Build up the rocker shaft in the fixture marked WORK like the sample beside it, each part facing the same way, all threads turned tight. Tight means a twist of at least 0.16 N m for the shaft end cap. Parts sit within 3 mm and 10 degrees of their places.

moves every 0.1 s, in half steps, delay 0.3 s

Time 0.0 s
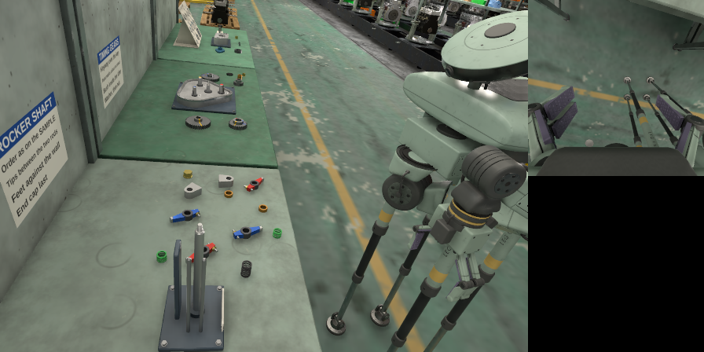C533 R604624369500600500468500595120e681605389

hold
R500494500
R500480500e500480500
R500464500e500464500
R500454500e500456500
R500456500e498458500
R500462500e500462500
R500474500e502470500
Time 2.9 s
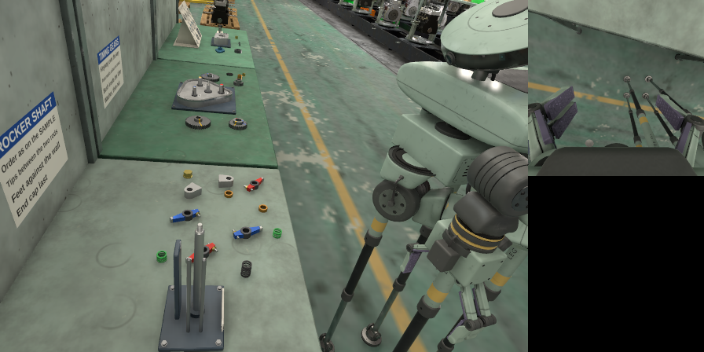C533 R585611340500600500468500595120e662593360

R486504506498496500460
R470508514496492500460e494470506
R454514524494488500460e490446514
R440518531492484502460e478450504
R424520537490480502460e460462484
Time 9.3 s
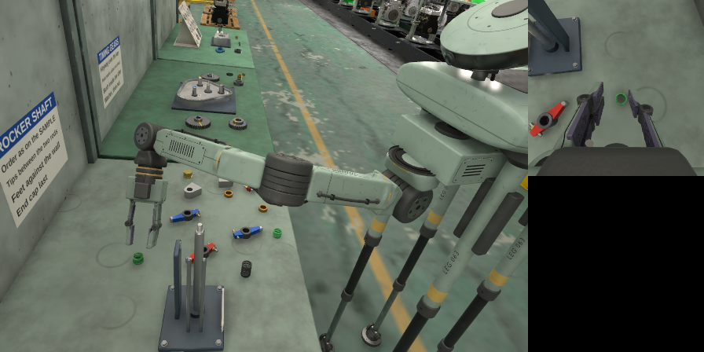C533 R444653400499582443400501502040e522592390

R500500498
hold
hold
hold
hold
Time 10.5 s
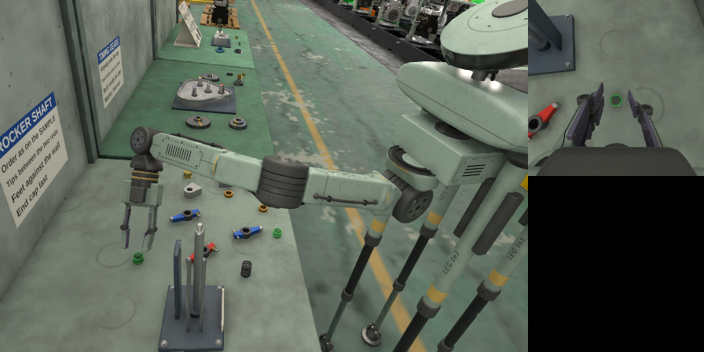C533 R442658399499582443400500502040e521596390

R500514500e502498500
R500506500
R500502500
hold
hold
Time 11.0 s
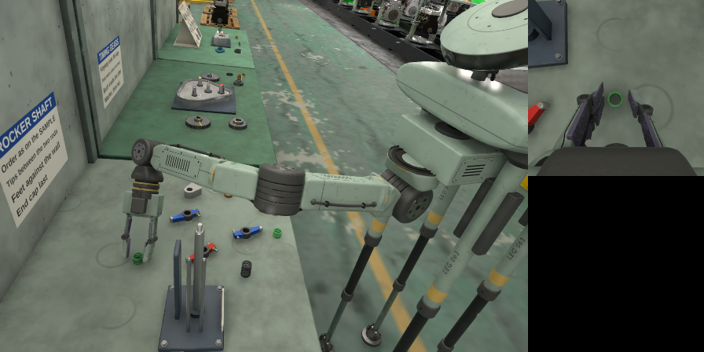C533 R442665399498582443400500502040e521598390

hold
R500500500500500500460
hold
hold
hold
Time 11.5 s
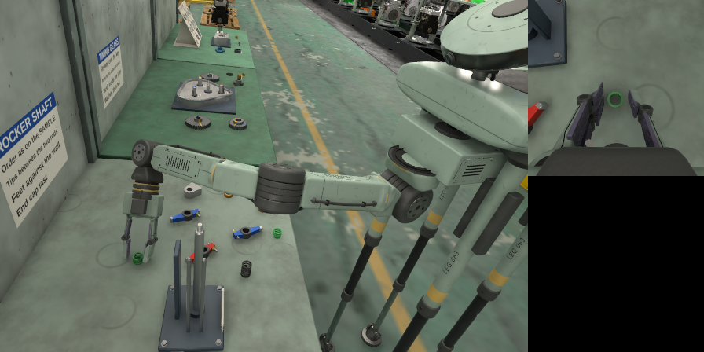C533 R442665399498582443400500502039e521598390

hold
hold
hold
hold
hold
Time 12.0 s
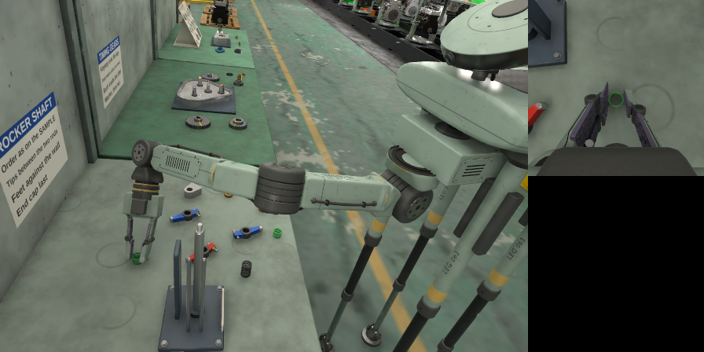C533 R442665399498582443400500502024e521598390

hold
R500484500500502500500
R502466498
R508446494502506500500
R514432490502512498500
R522420482504520498500e538442460
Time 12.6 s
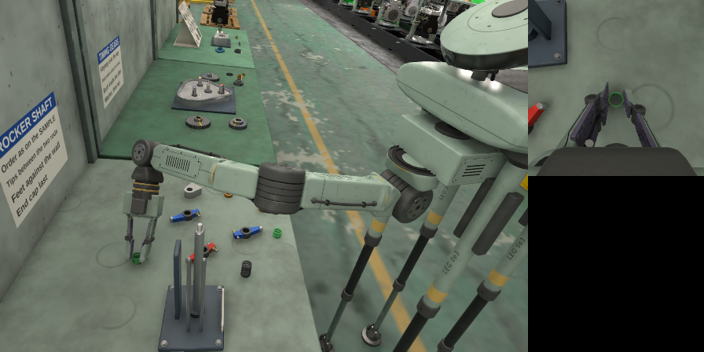C533 R442662399498582443400499503024e521596390

R530416476506528498500e552434448
R534416472506532498500e561444441
R536418470506534498500e561466435
R536422472504534498500e559490433
R536420470502534498500e559496437
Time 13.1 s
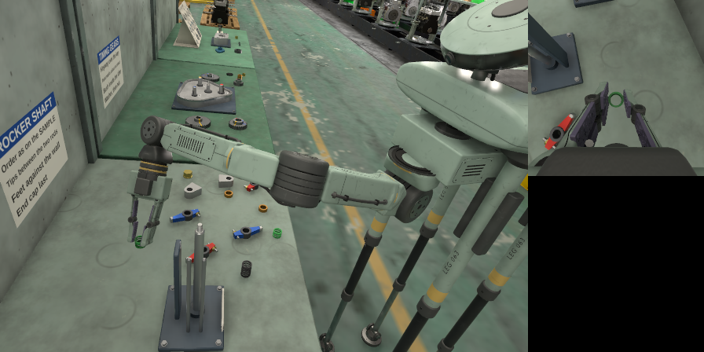C533 R448642394488584447402500522024e533581377

R536420470500534500500e560490445
R536420470500534502500e558498447
R534422470500534502500e556500454
R536422468498534502500e562490461
R538420468496534502500e566482467
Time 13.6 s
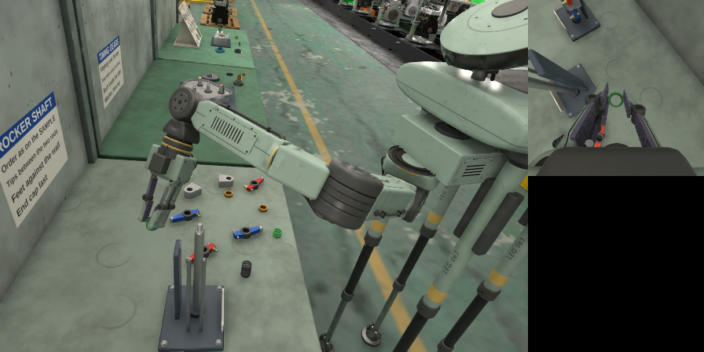C533 R458620387472585456415499552024e550579360

R542424466496532502500e568486469
R550438458496528504500e574496465
R558454453496522504500
R558478453
R548502460
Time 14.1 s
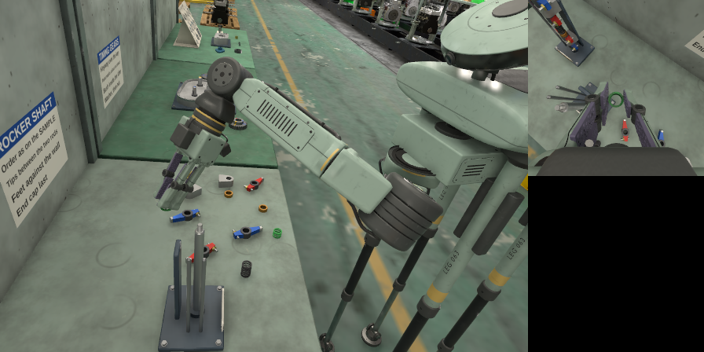C533 R469598378457583465436499577024e569576350

R536512470
R526510478500500498500
R518508486
R510506492e516500496
R504504496
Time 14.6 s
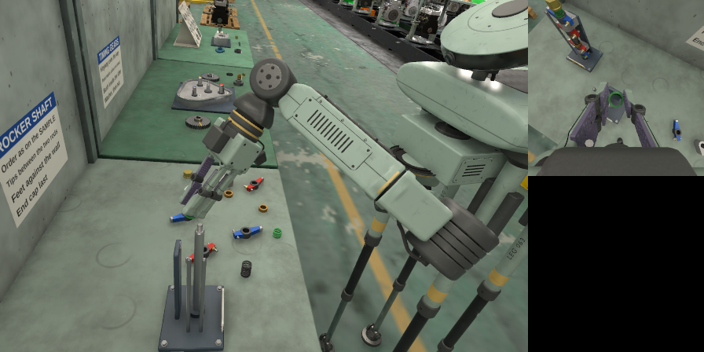C533 R483595367453582467442499581024e583581343

hold
R502500500
hold
R500500500
hold
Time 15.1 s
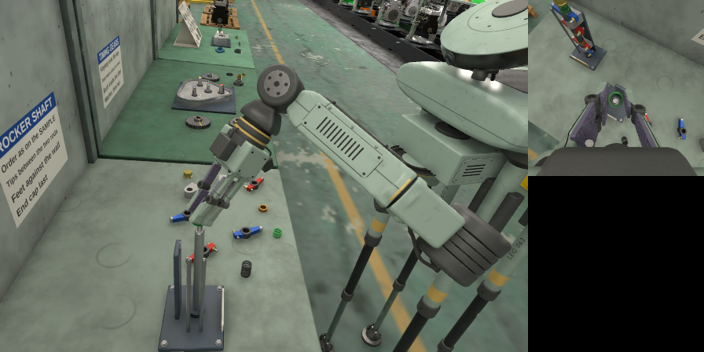C533 R485596365453582467442499581024e585581342

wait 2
R500502500
R500506500
R500508500
R500508500
R502508500
R502508500
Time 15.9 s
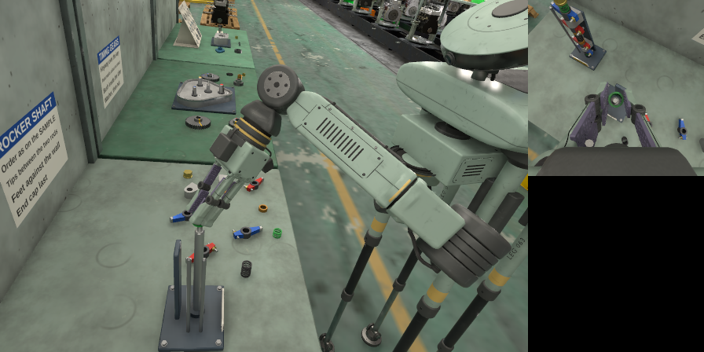C533 R485597365453582467442499581024e585581342

R500508498
R500508500498500500500
R500508500
R500508500
R500510500
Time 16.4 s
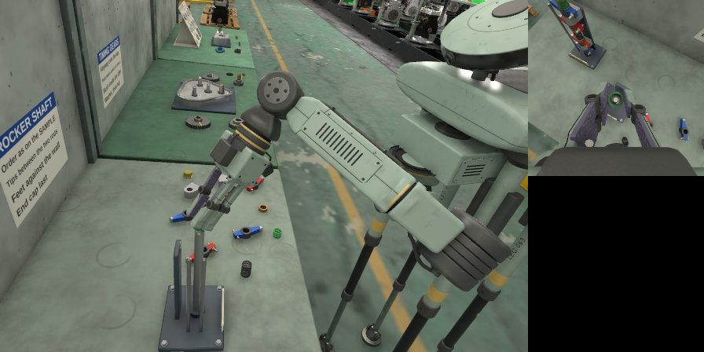C533 R485599365453582467442499581024e585582342

R500510500
R500508500
R500508500
R500510500
R500510500
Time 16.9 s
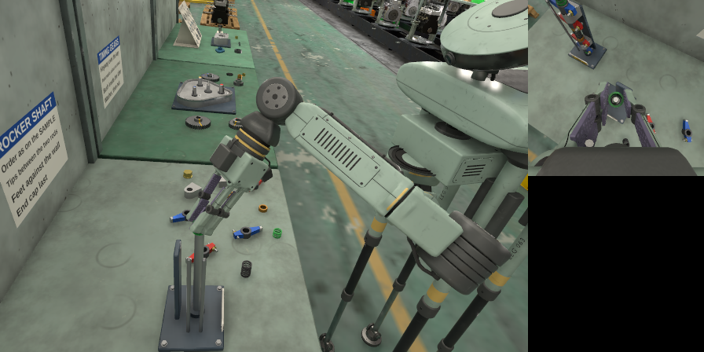C533 R485602365453582467442500581024e586584341

R500508500
hold
hold
hold
R500510500
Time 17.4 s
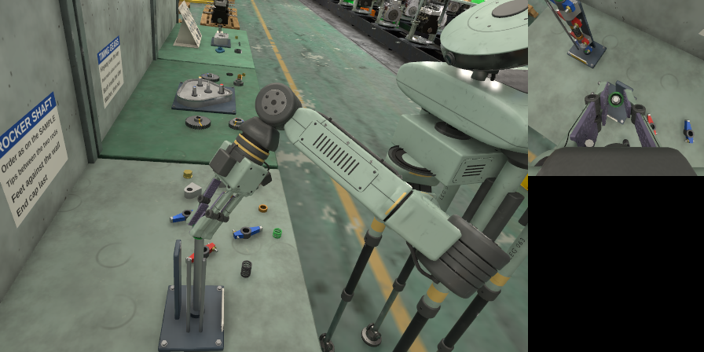C533 R485604365453582467442500581024e586585341

R500520500
R500532500e508510494
R500542500
R500550502
R500556500
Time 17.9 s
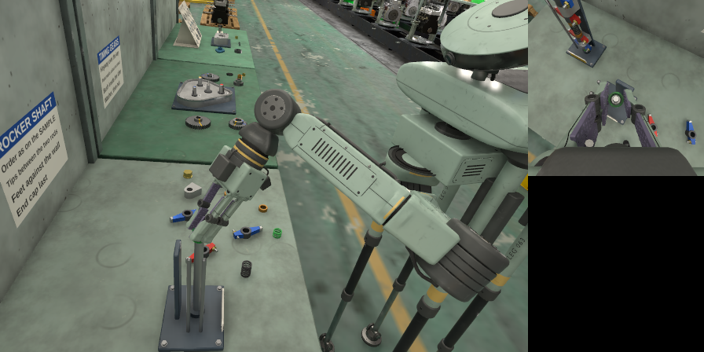C533 R485609365453582466441500581024e586586340

R500560500e508528490
R500562500e506526492
R500558500e506530490
R500560500e504528492
R502560500e506528492
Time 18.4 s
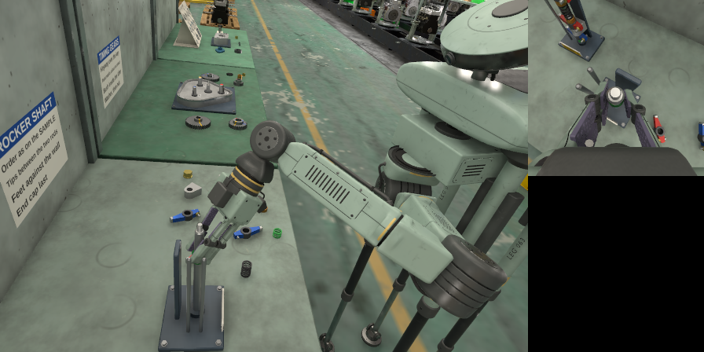C533 R485624365453582466442500581024e587594337

R502560500e502530494
R500560500e502530494
R500560500e500530496
R500558500e502528496
R500556500e502528496
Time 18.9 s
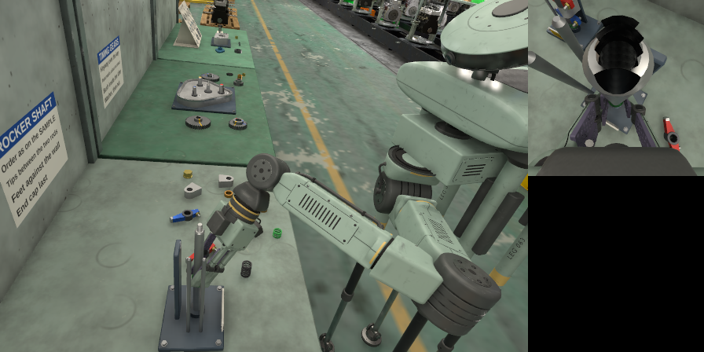C533 R485641365453582467442500581024e588602336

R500552500e502526496
R500542500e500518498
R502530502
R500520502
R500512500
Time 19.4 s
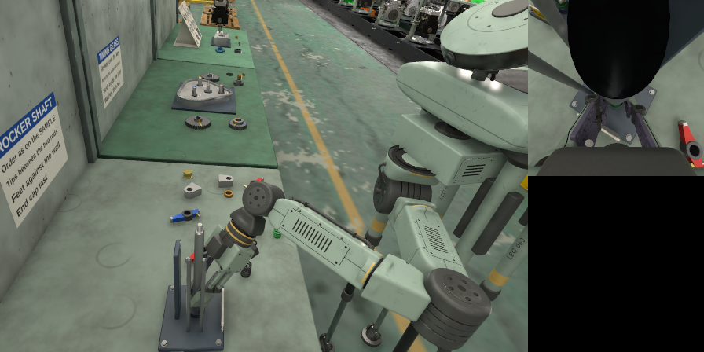C533 R485655365453582466442500581024e588609335

R500506500
hold
hold
hold
R500500500500500500522
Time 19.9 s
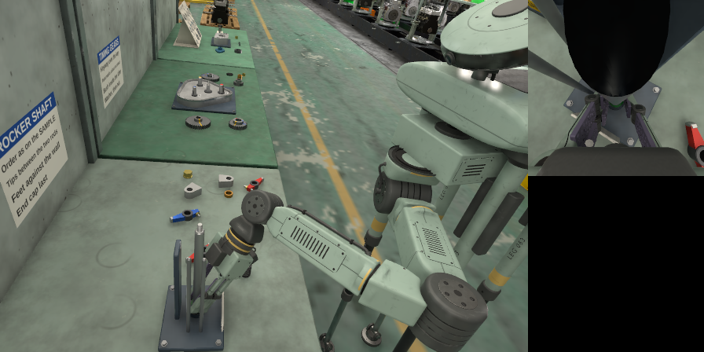C533 R485659365453582467442500581024e588611335

hold
hold
hold
hold
hold
hold
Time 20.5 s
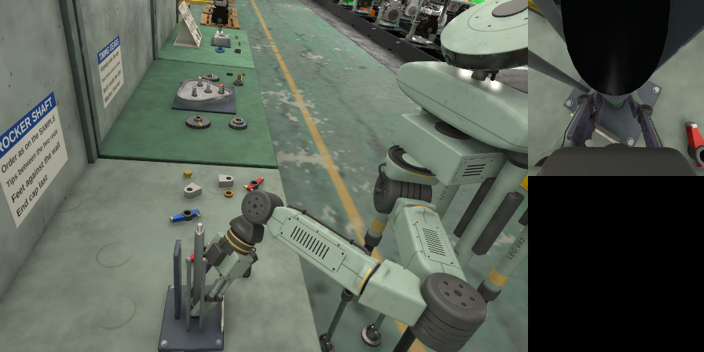C533 R485659365453582467442500581046e588611335

hold
R506488504
R516474510
R530464522
R544460534e516476500
R548452550500502500500e514468500
R541450564500506500500e496464506
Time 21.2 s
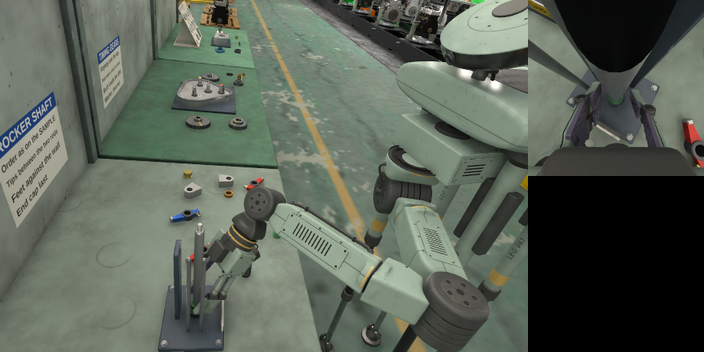C533 R488655367453582467442500581046e590609335

R515460578500510498500e464466510
R487470590502512498500e432474515
R467482594502514498500e414478523
R457492594500516498500e406480531
R451498592500516498500e406486535
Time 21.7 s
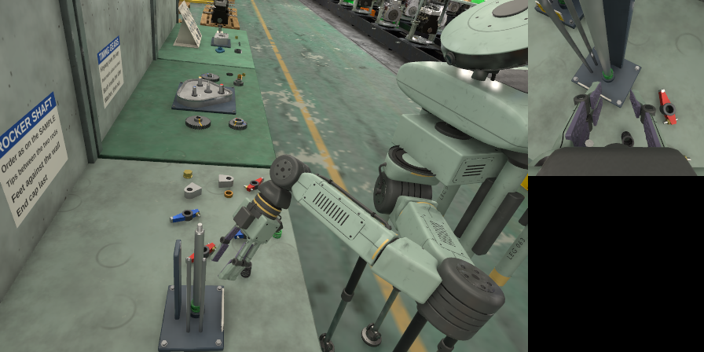C533 R496643384451582469446500584046e584600337

R451502590500514500500e408494541
R449502592502514500500e414492545
R449502592502514500500e420490549
R451502588500514502500
R451504588500516502500
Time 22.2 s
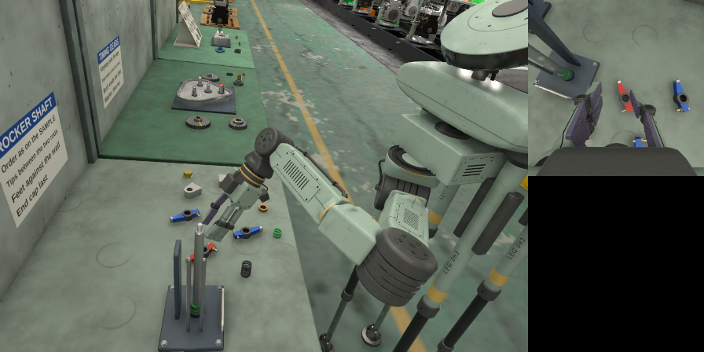C533 R484642410449583476458500591046e558596348

R451508588500516502500e434504555
R455516582500516502500e444502554
R463528568500516502500
R474536548500514502500
R486538526502510502500
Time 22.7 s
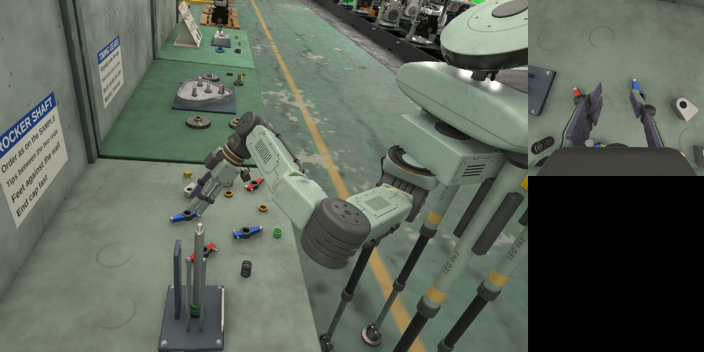C533 R470643434446582483471500596046e539596363

R494532512502506502500
R498524504500504502500
R498514500
R500506500500502500500
R500502500
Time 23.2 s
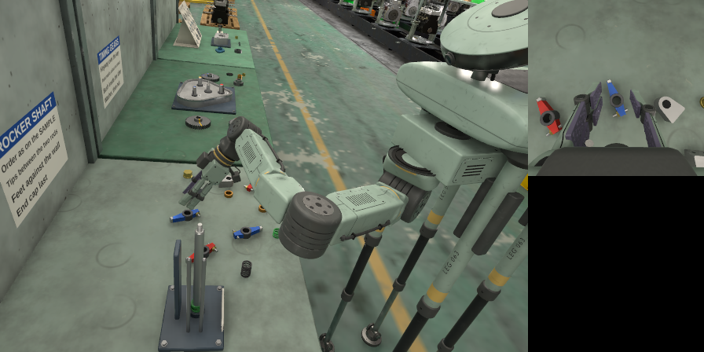C533 R465652444444582489480500598046e534601367

R500502500
hold
hold
hold
hold
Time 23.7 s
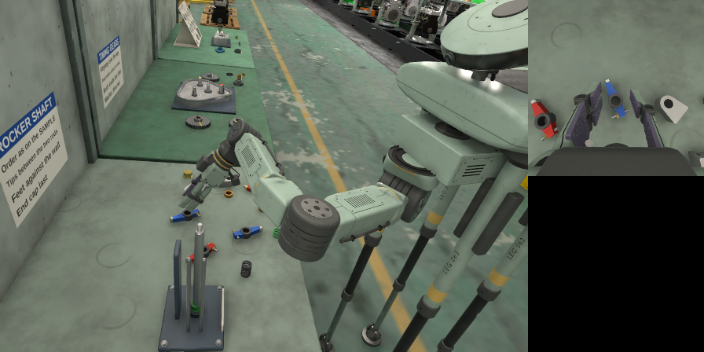C533 R465653444443582489482500598046e534602367

R500508500
R502518500e500502500
R502528500e498506502
R500534500
R500534500
R500530500
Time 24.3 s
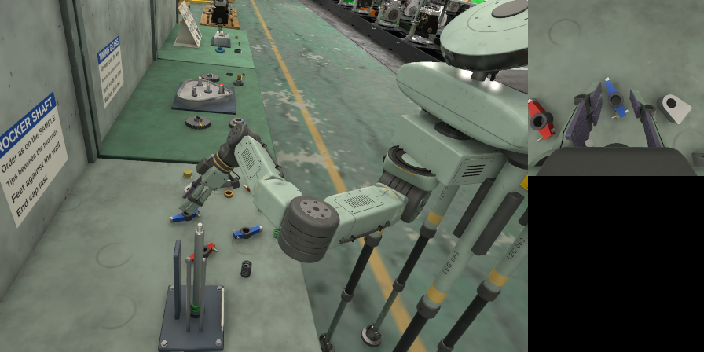C533 R465657444443582489481500598046e534603367

R500522500
R500514500
R500506500
R502504500
hold
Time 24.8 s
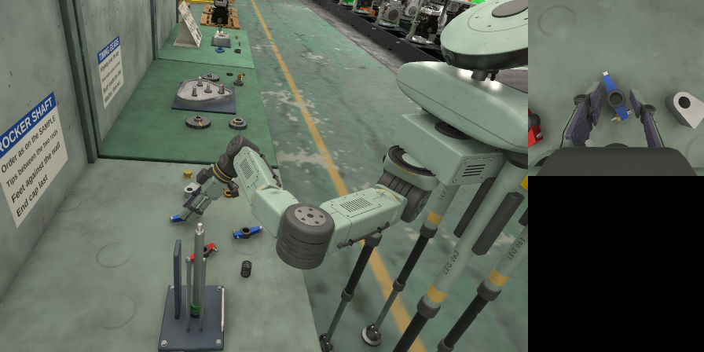C533 R465664444443582489481500598046e533607367

hold
hold
R500500500500498500460
R498500500500498500460
R498500500500500500460
R500500500500502500460
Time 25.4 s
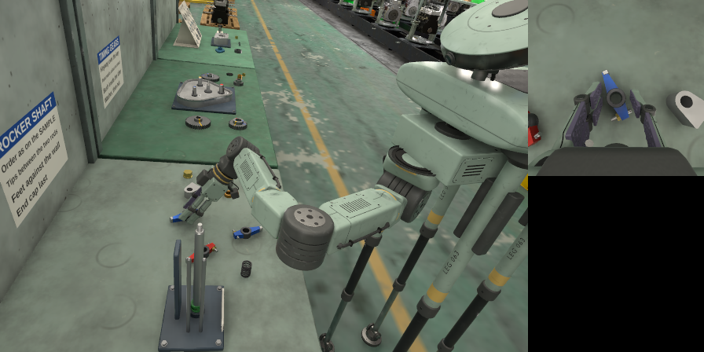C533 R465665444443582489481500598046e533607367

hold
hold
hold
hold
hold
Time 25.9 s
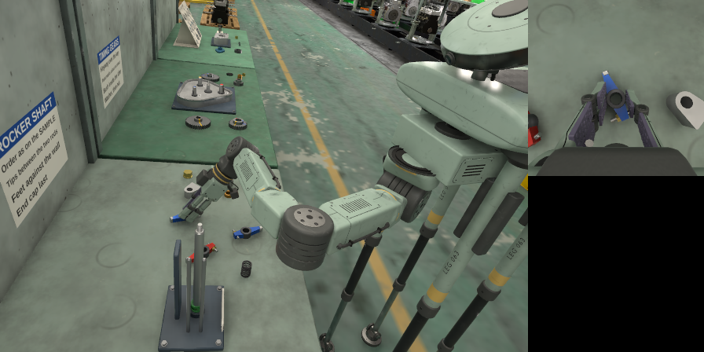C533 R465665444443582489481500598031e533607367

hold
R500484498500498498500e502488498
R502466496e504474500
R504446488500494500500
R506432476502488498500
R510424458504478494500
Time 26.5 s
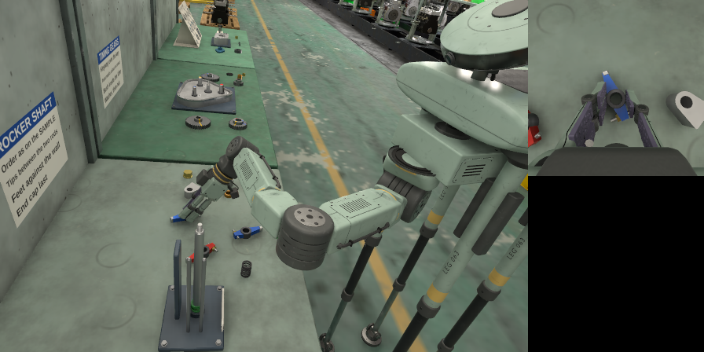C533 R465663443444582489481500598031e533605367

R514424442502470494500e524458484
R517426434502466494500e528454484
R517428432502466494500e528460484
R517428430500464496500e526462488
R517430430498464498500e526460490
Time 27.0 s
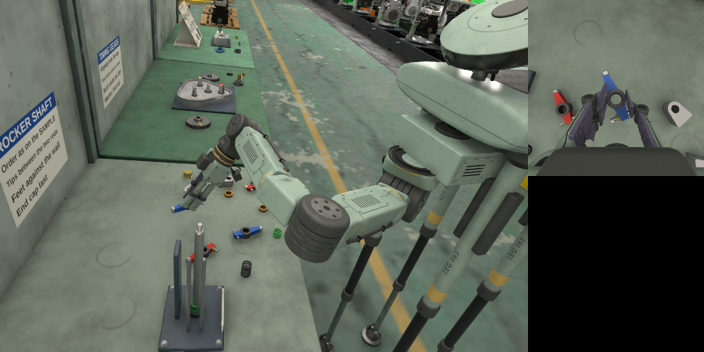C533 R468644433450584481463499593031e539595363

R517430430498464498500e526462492
R517428428498464498500e528460494
R517430432498464500500e526460498
R517428432496464500500e526460498
R519428430494464502500e526460500
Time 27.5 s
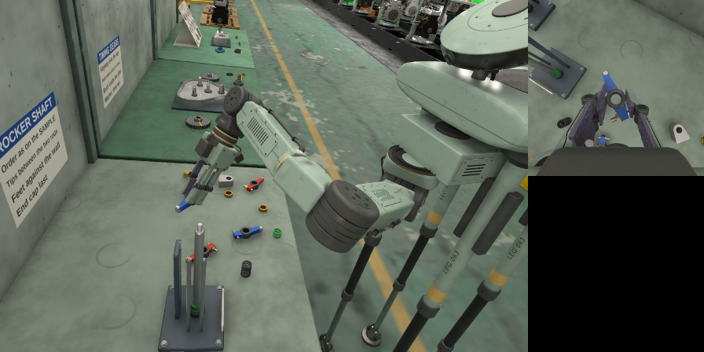C533 R473624414462586467435500576031e547585360

R519428430494464502500e528460502
R519428428494464504500e528462502
R519434426492466504500e530466500
R521446418492474504500e538472492
R521460412494480504500e546482482
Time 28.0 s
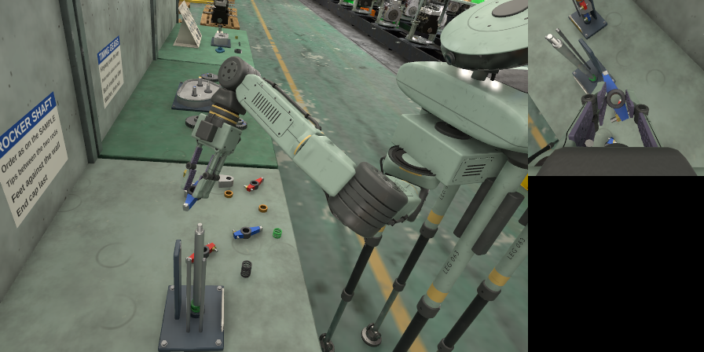C533 R478604395474585453413501549031e554574360

R519482422e542496476
R517500434498496500500e538506474
R512510450
R508510468
R504506482
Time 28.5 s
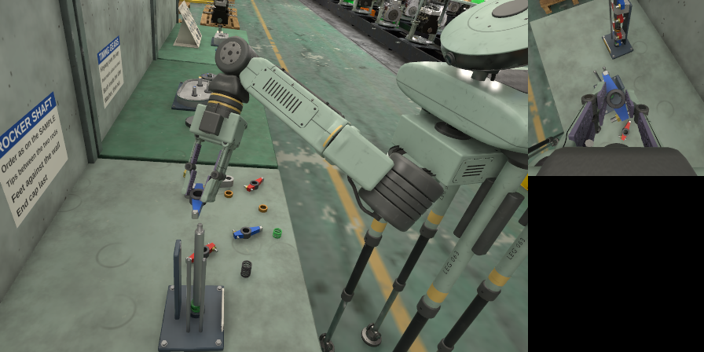C533 R483594373481582446405500532031e565571355

R502504488
R502502492
hold
hold
hold
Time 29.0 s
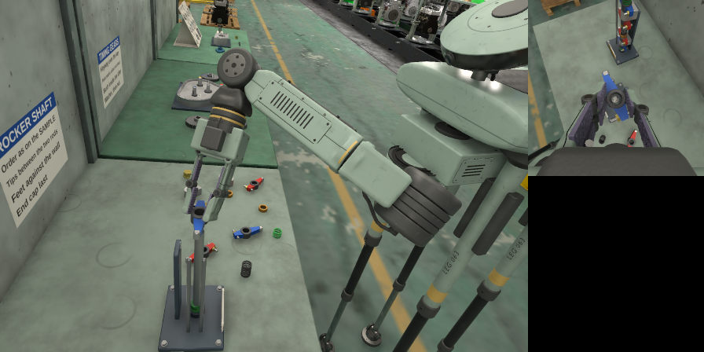C533 R485596366482582445405500532031e568573352

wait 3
R500502500
R500504500
R500506500
R500508500
R500508500
R500508500
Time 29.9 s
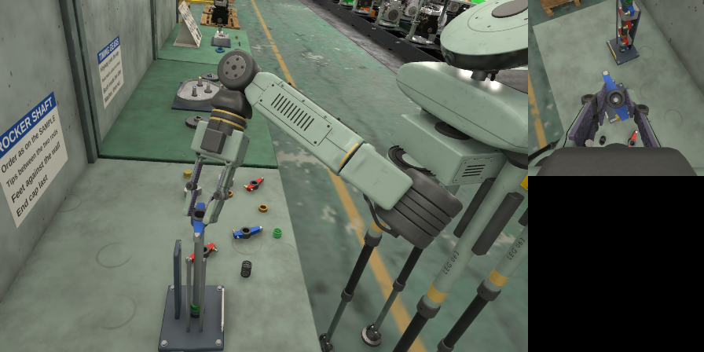C533 R485597365482582445405500532031e568574352

R502508502
R502508502500498502500
R500508500
R500508500500500500500
R500508500
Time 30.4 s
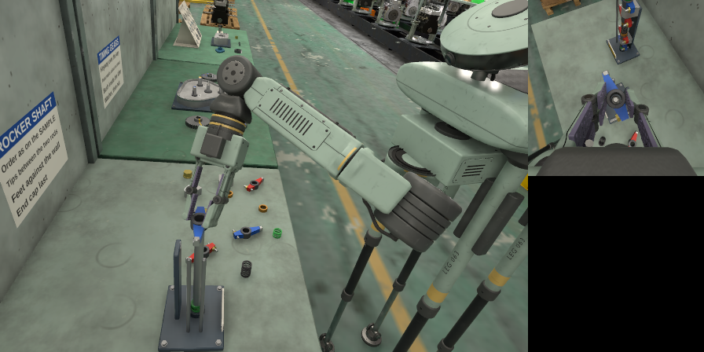C533 R485599366482581445405500532031e569575351

R500508500
R500508500
R500508500
R500508500e502498500
R500510502e502498500
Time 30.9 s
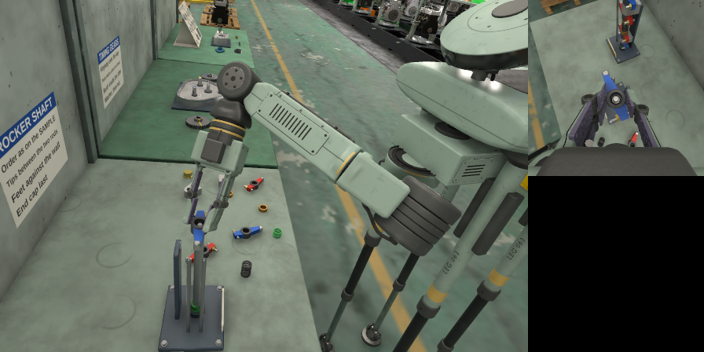C533 R485602366482581445405500531031e568576350

R500506502
hold
R500500500
hold
hold
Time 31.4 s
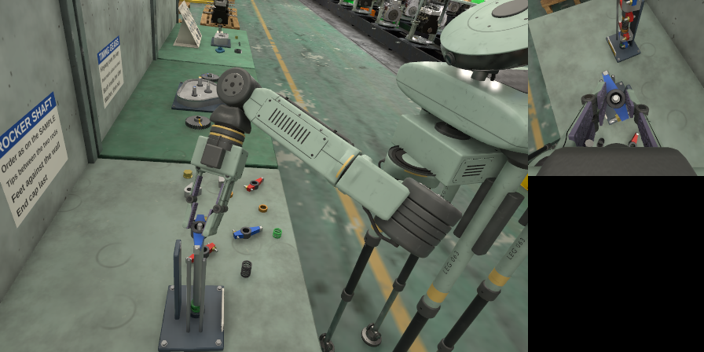C533 R485604366482581445405500531031e569576350

R500508500
R500520500
R500532500
R500542500
R500552500e500520490
R500560500e500522490
